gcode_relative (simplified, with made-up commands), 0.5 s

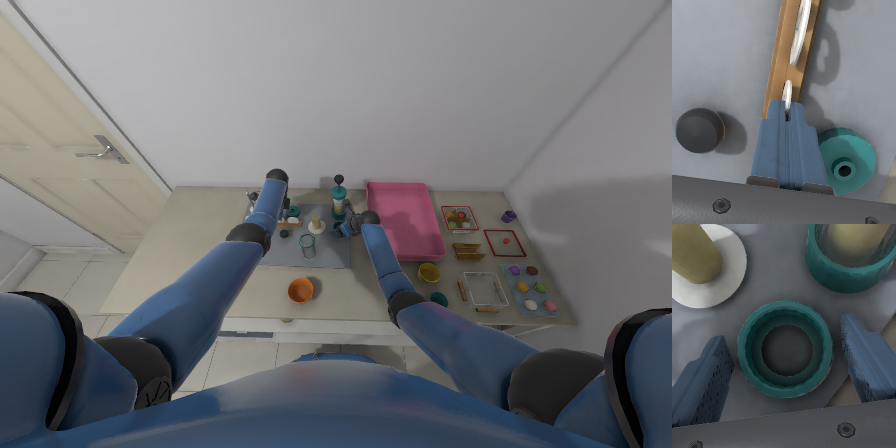R 657 -3 37, 42 43 -80, 71 -70 0, 80. L 687 266 65, 1 19 -98, 100 -1 1, 2. Base. Camera 104 2 834, 58 2 -81, 3 -100 0

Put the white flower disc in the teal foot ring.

T1 G91 G1 X1.5 Y-30.6 Z76.4 A1.0 B-1.3 C-3.9 S80.5
T2 G91 G1 X-20.4 Y-34.8 Z50.4 A3.3 B-5.5 C1.7 S0.4
